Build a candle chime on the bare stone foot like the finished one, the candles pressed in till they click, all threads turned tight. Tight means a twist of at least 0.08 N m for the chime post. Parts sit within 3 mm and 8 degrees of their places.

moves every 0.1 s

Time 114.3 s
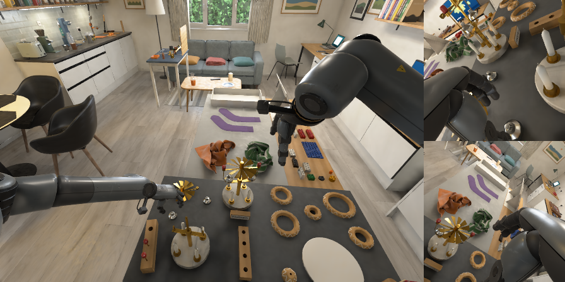C539 R545578342500600500517500599096t517487622i529606623m506607625r482607621e612560273 L460679363503600500413503451054t516489624i527418625m506418625r487460567e400573297

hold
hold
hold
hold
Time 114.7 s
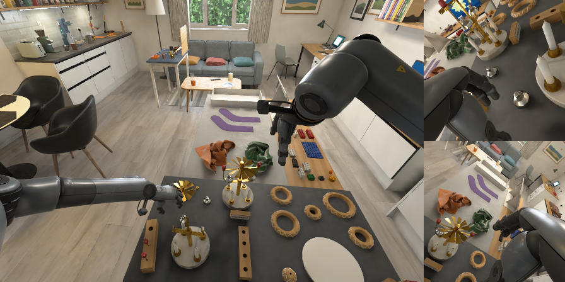C539 R545578343500600500517500599096t517487622i529606623m506607625r482607621e612560273 L459680364502600501413503451054t516489624i527418625m506418625r487460567e400574297

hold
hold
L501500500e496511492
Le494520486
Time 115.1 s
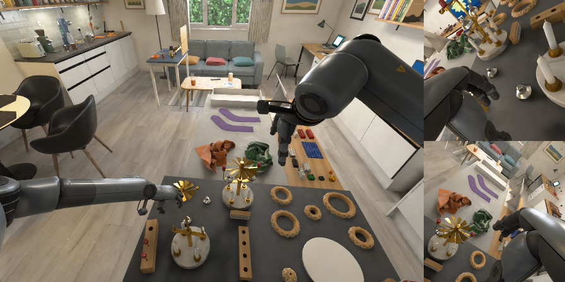C539 R545578342500600500517500599096t517487622i529606623m506607625r482607621e612560273 L459680364503600501413503451054t516489624i527418625m506418625r487460567e400575296

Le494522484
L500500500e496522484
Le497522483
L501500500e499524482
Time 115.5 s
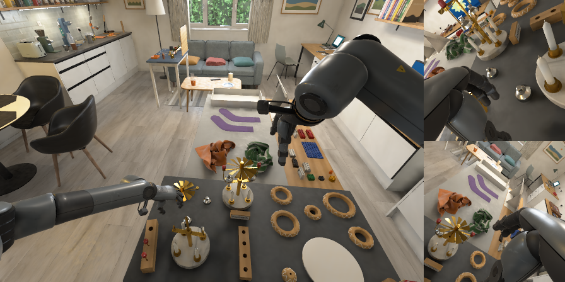C539 R545578342500600500517500599096t517487622i529606623m506607625r482607621e612560273 L460680364502600501413503451054t516489624i527418625m506418625r487460567e398585289

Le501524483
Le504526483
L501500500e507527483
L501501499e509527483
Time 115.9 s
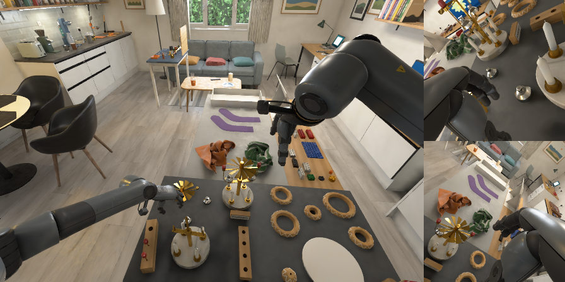C539 R545578342500600500517500599096t517487622i529606623m506607625r482607621e612560273 L459680364502600501413503450054t516489624i527418625m506418625r487460567e399596281

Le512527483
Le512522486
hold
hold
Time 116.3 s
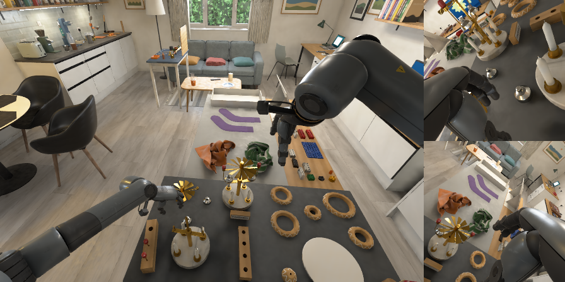C539 R545578342500600500517500599096t517487622i529606623m506607625r482607621e612560273 L459680364502600502413503450054t516489624i527418625m506418625r487460567e403605276

L502499499
L508494497
L515491495
L520498493
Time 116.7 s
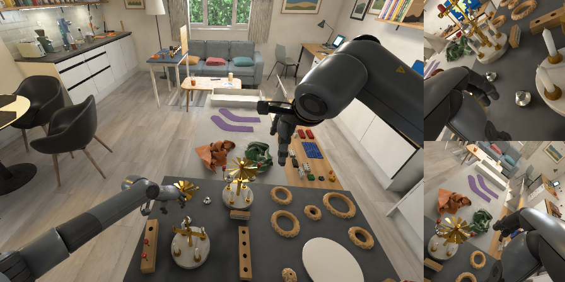C539 R545578342500600500517500599096t517487622i529606623m506607625r482607621e612560273 L463678363502600502413503450054t516489624i527418625m506418625r487460567e403605275

L522506492
L514506495500501500500
L505502499
hold
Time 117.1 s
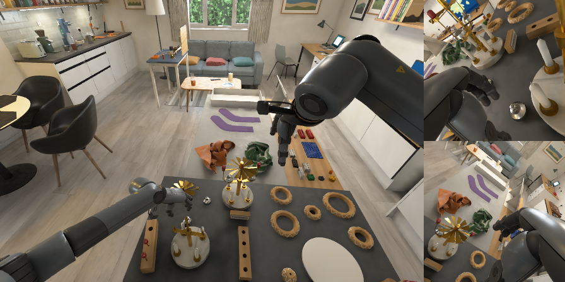C539 R545578342500600500517500599096t517487622i529606623m506607625r482607621e612560273 L468680361502600502413503451054t516489624i527418625m506418625r487460567e405607275

hold
L505495497500504500500
L512491495500508500500
L516498495500511500500
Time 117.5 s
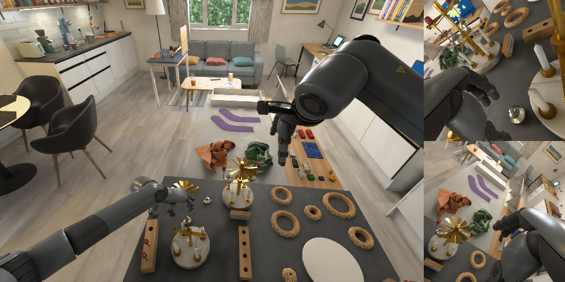C539 R545578342500600500517500599096t517487622i529606623m506607625r482607621e612560273 L471678360502600501410503456054t516489624i527418625m506418625r487460567e405606277

L516507496500511500500
L510507497500507500500
hold
hold
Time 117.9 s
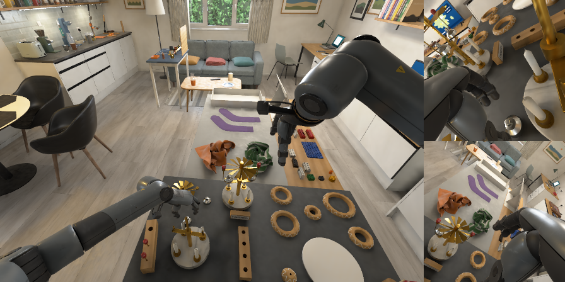C539 R545578342500600500517500599096t517487622i529606623m506607625r482607621e612560273 L475680359502600501406502466054t516489624i527418625m506418625r487460567e408607279

hold
hold
L501508500
L501517501
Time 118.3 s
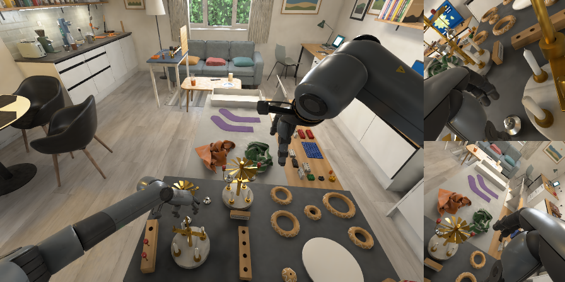C539 R545578343500600500517500599096t517487622i529606623m506607625r482607621e612560273 L475681359502600501406503466054t516489624i527418625m506418625r487460567e408607279

L501522500
L500522500
L500521499
L500517500
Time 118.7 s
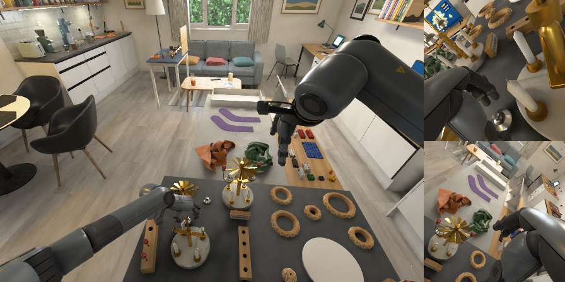C539 R545578342500600500517500599096t517487622i529606623m506607625r482607621e612560273 L475691359502600501406503466054t516489624i527418625m506418625r487460567e413610280

L500510500
L500503500
hold
hold
Lt500497500i500503500m500503500
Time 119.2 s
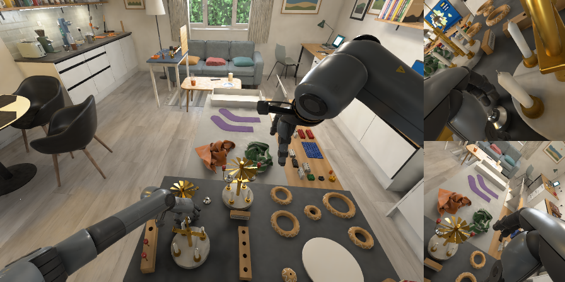C539 R545578342500600500517500599096t517487622i529606623m506607625r482607621e612560273 L476694359502600501406503466054t516488624i527418625m506418625r487460567e414610280

Lt500495500i500505500m500505500
Lm500505500
Lt500495500i500505500m500505500
Lt500496500i499506500m500505500
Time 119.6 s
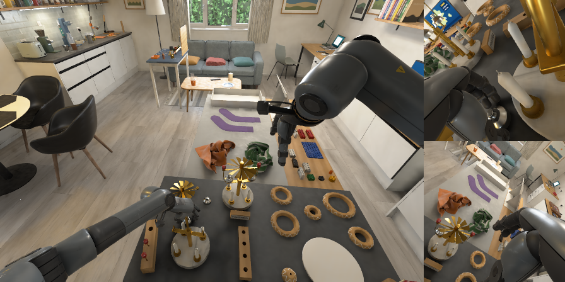C539 R545578342500600500517500599096t517487622i529606623m506607625r482607621e612560273 L476694359502600501406503466042t516483624i526424625m506424625r487460567e414610280

Lt500496500i499506500m500505500
Lt500496500i499506500m500505500
Lt500496500i499506500m500505500
Lt500496500i499506500m500505500
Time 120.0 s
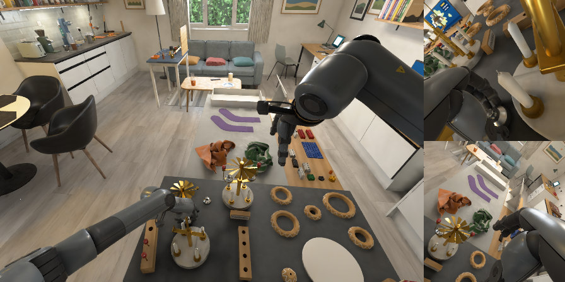C539 R545578342500600500517500599096t517487622i529606623m506607625r482607621e612560273 L476693359502600501406503466032t516479624i525431625m506430625r487460567e414610280

Lt500496500i499506500m500505500
Lt501500500i500501500m500505500
Lt501499500i500503499m500501500
Lt501492499i500505499m500502499r500500499
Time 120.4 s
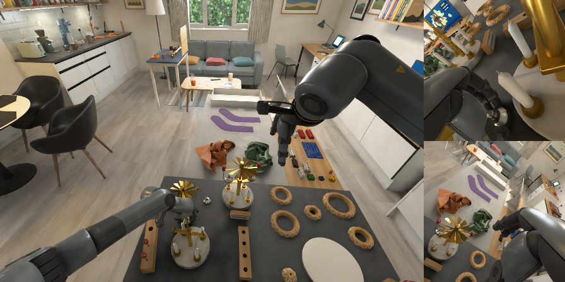C539 R545578342500600500517500599096t517487622i529606623m506607625r482607621e612560273 L476693359502600501406503466030t517480624i525433625m506433625r487460567e414610280

Lt501485497i499508498m500504498r500500497
L500498500t501481495i499510497m500507497
L500488500t501482496r500500497
L500476500i499511497m500508497r500500497
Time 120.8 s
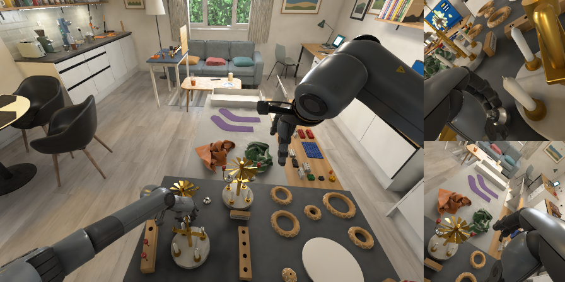C539 R545578342500600500517500599096t517487622i529606623m506607625r482607621e612560273 L476690359502600501406503466027t516477623i525434625m506433624r487460563e413610280

L499463498t502483496r500500497
L498454495500498500500r500500497
L497448490500496500500
L496448486500495500500r500500497
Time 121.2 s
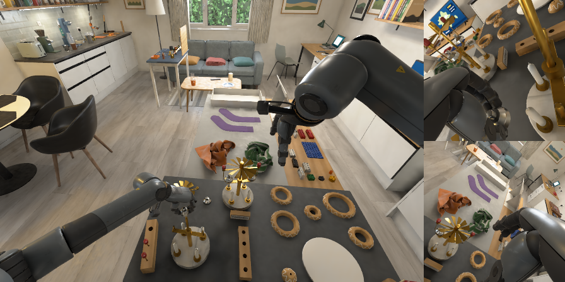C539 R545578342500600500517500599096t517487622i529606623m506607625r482607621e612560273 L474669356502600502407503462027t515477624i525435625m506434624r487459560e404605276

L495451479500492500500
L493456471499488500500
L491466465499486499500t503482496r500499498
L490478462500485499500
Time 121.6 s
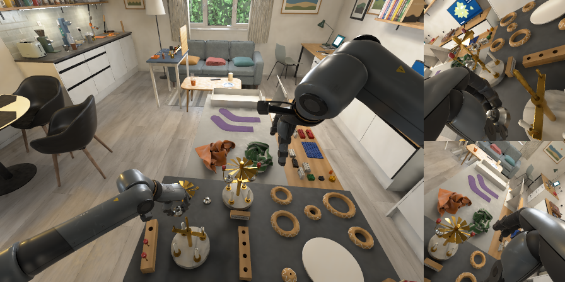C539 R545578342500600500517500599096t517487622i529606623m506607625r482607621e612560273 L471652343502600502416503446027t516477624i525435625m506434624r487459557e392599265

L491491467500487500500
L493500477500490500500r500498499
L496503488
hold
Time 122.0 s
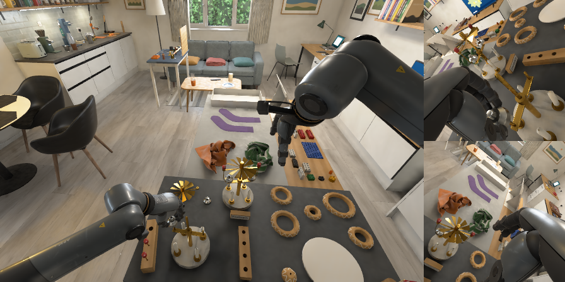C539 R545578343500600500517500599096t517487622i529606623m506607625r482607621e612560273 L468652334502600503423503437027t516477624i525435625m506434624r486457556e388599253

L501501501499500500500
L500501501
hold
L500500499
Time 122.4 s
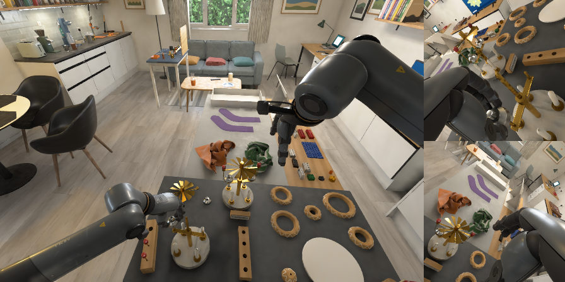C539 R545578342500600500517500599096t517487622i529606623m506607625r482607621e612560273 L468652334502600502423503437027t516477624i525435625m506434624r486457556e388599253

hold
L501504499
L501510497499500500500
L501511496
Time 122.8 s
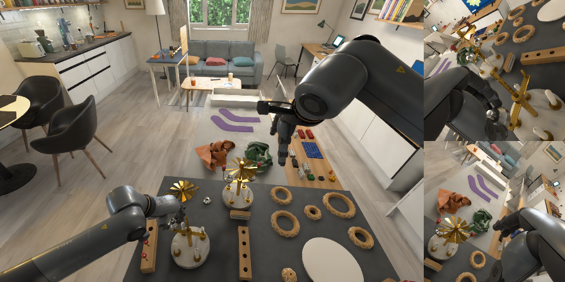C539 R545578342500600500517500599096t517487622i529606623m506607625r482607621e612560273 L469655334502600501423502437027t516477624i525435625m506434624r486457556e389600252

L500506498
hold
hold
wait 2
L500501501
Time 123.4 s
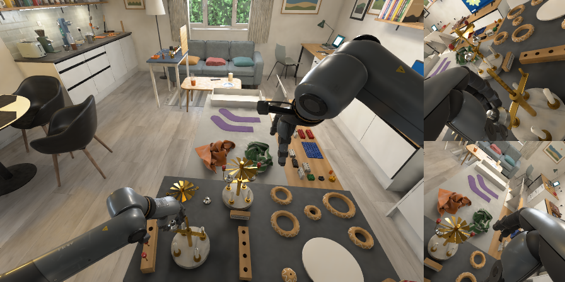C539 R545578342500600500517500599096t517487622i529606623m506607625r482607621e612560273 L469656333502600501423502437027t516477624i525435625m506434624r486457556e389600252

L500504501
L500508500
L500509499
L500508499
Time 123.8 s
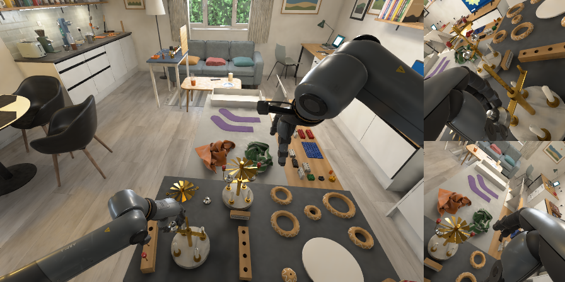C539 R545578342500600500517500599096t517487622i529606623m506607625r482607621e612560273 L469658334502600501423502437027t516477624i525435625m506434624r486457556e390601252

L500504500
hold
L501500500
hold
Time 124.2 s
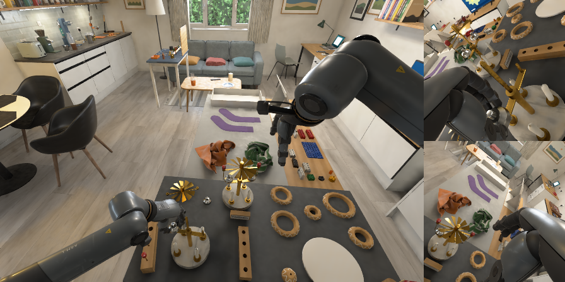C539 R545578342500600500517500599096t517487622i529606623m506607625r482607621e612560273 L469660334502600501423502437027t516477624i525435625m506434624r486457556e390602252

L500500500t503487497i499507498m500506498
Lt501495499i500503499m500502499
L500499500t500501500i500499500m500499500
L500498500t499501500i500499500m500498500
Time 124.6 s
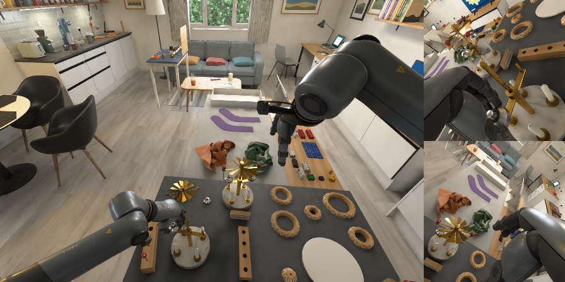C539 R545578342500600500517500599096t517487622i529606623m506607625r482607621e612560273 L469660334502600501423502437029t516479624i525434625m506433624r486457556e390602252

L500496500t500502500i500498500m500498500
L500487500t500502500i500498500m500497500
L500477500t500505500i501491500m500493500r500501503e496495502
L502473503t500509500i501487500m500489500r500501505
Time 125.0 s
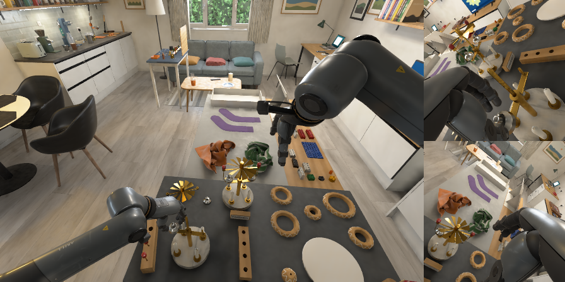C539 R545578342500600500517500599096t517487622i529606623m506607625r482607621e612560273 L469654334502600501423503437035t516481624i526430625m506429625r486457556e389600252

L505478508500501500500t501508500i501488500m500489500r500501505
L511489520500502500500t501505500r500501505
L516503531500503500500r500501505
L521515540500504500500r500501504
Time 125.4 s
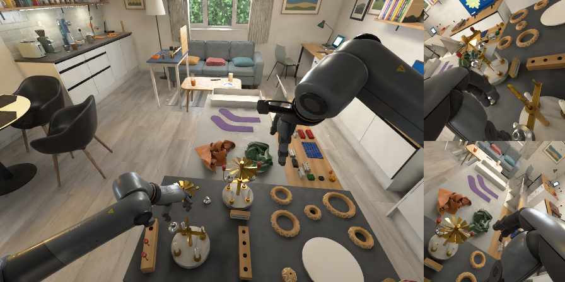C539 R545578343500600500517500599096t517487622i529606623m506607625r482607621e612560273 L473649342502600502421502439053t517488624i527419625m506419625r487459563e392601262

L525523544500504500500r500501503
L525527545500504500500r500501502
L525530544501504500500
L524532542501504500500
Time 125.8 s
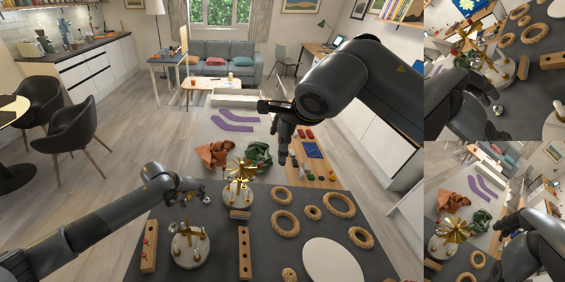C539 R545578342500600500517500599096t517487622i529606623m506607625r482607621e612560273 L484660361502600500417502444054t517489624i527419625m506418625r487460566e407606279

L523533542501504500500
L522533541501504500500
L521533538501504500500
L516527528501503500500
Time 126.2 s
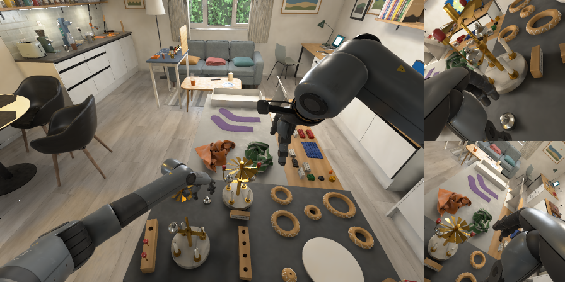C539 R545578342500600500517500599096t517487622i529606623m506607625r482607621e612560273 L494675378502600500414502449054t517489624i527419625m506418625r487460567e427606294

L510519519
L504511509
L501503502501500500500
hold
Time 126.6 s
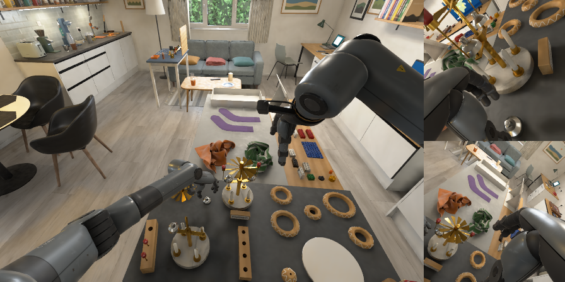C539 R545578342500600500517500599096t517487622i529606623m506607625r482607621e612560273 L497680383502600501413502450054t517489624i527418625m506418625r487460567e436605298

L499500500
L499502500
L499509500
L500517499
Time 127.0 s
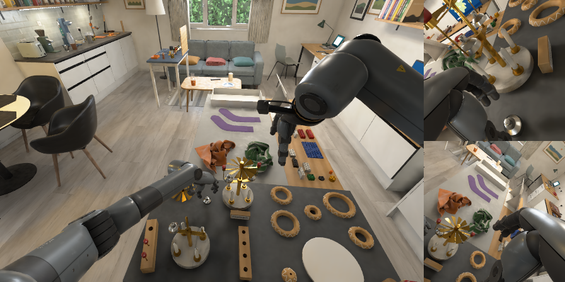C539 R545578342500600500517500599096t517487622i529606623m506607625r482607621e612560273 L497681384502600501413502450054t517489624i527418625m506418625r487460567e437605298

L500521499
L499522500501500500500
L500521500
L500518500
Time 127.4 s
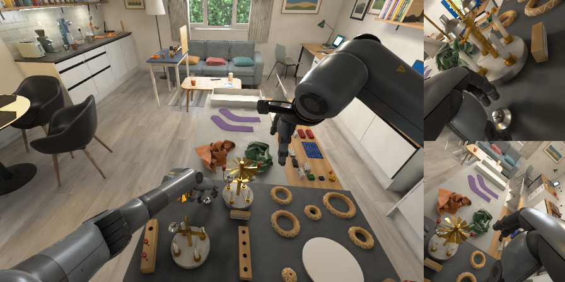C539 R545578342500600500517500599096t517487622i529606623m506607625r482607621e612560273 L497691383502600502413503450054t517489624i527418625m506418625r487460567e444605299

L500510500
hold
hold
hold
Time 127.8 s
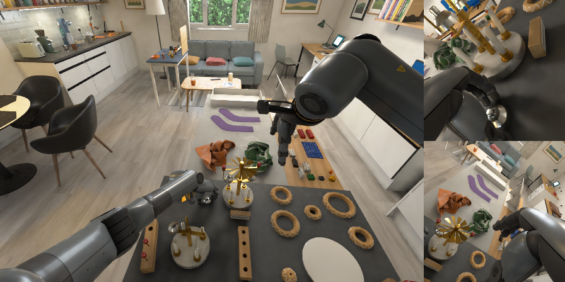C539 R545578342500600500517500599096t517487622i529606623m506607625r482607621e612560273 L497694383502600502413503450054t517489624i527418625m506418625r487460567e447605299

L500499500500500499500t500497500i500502500m500503500
Lt500495500i500505500m500505500
Lt500495500m500505500
L501500500t500495500i500505500m500505500
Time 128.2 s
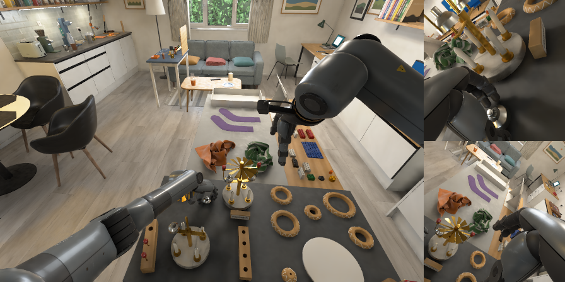C539 R545578342500600500517500599096t517487622i529606623m506607625r482607621e612560273 L497693383503600502413504450046t517485624i526422625m506422625r487460567e447605299

Lt500496500i499506500m500505500
Lt500496500i499506500m500505500
Lt500496500i499506500m500505500
Lt500496500i499507500m500505500
